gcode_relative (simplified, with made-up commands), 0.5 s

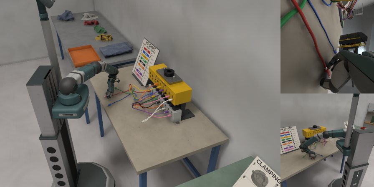R 215 462 821, -54 -16 -82, 29 -96 0, 5, tips 17 31 106, 18 59 108, 6 43 74. Base. Camera 516 -1315 2060, 0 83 -56, 100 0 -1

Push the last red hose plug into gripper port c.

G91 G1 X0.1 Y0.3 Z2.4 A0.0 B0.0 C0.0 S0.0
M100 (thumb) 1.9 17.2 -9.9
M100 (index) 3.6 -14.9 -10.9
M100 (middle) 0.0 -0.1 -2.9
